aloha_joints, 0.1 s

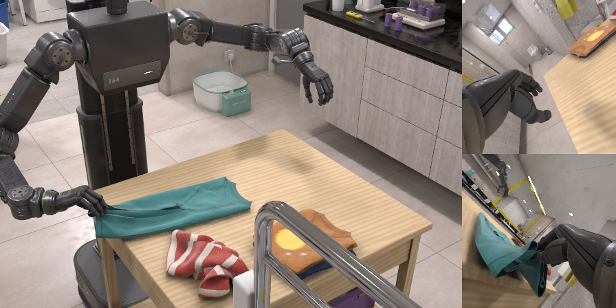R joints 0 46 -4 87 139 -56 -102, 492 -273 890, 49 63 -60, 25 55 80, 0, tips 13 35 106, 21 43 106, 4 44 106, -10 38 102, -23 40 91. L joints -7 71 19 116 59 -59 21, 500 426 1022, 26 0 -97, -97 0 -26, 40, tips 12 -13 104, 18 -66 105, 3 -66 105, -10 -66 102, -23 -68 92. Torso joints 719. Base. Camera 1723 -670 1776, -73 47 -50, 54 84 -1
[-0.127, 1.238, 0.331, 2.018, 1.035, -1.021, 0.374, 0.49, 0.012, -0.013, 0.104, 0.018, -0.066, 0.105, 0.003, -0.066, 0.105, -0.010, -0.066, 0.102, -0.023, -0.068, 0.092, 0.007, 0.797, -0.072, 1.521, 2.427, -0.980, -1.780, 0.00, 0.013, 0.035, 0.106, 0.021, 0.043, 0.106, 0.004, 0.044, 0.106, -0.010, 0.038, 0.102, -0.023, 0.040, 0.091, 0.719, 0.000, 0.000, 0.000]

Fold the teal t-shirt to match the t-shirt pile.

[-0.127, 1.238, 0.331, 2.018, 1.035, -1.021, 0.375, 0.50, 0.012, -0.013, 0.104, 0.018, -0.066, 0.105, 0.003, -0.066, 0.105, -0.010, -0.066, 0.102, -0.023, -0.068, 0.092, -0.014, 0.963, -0.065, 1.688, 2.350, -0.862, -1.638, 0.00, 0.016, 0.062, 0.093, 0.016, 0.028, 0.099, 0.004, 0.036, 0.102, -0.010, 0.038, 0.102, -0.023, 0.040, 0.091, 0.719, 0.000, 0.000, 0.000]
